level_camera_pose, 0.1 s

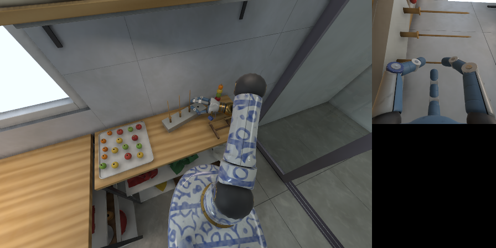R 43 573 565, -97 1 25, 11 -88 46, 29, tips 0 -28 146, 23 13 147, -12 7 146. Base. Camera 697, 0 81 58, 100 0 0
R511643391403501525511412546029t500500500i500500500m500500500 B500500500

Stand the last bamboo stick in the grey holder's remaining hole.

R519643388403509523503411545029i501501500
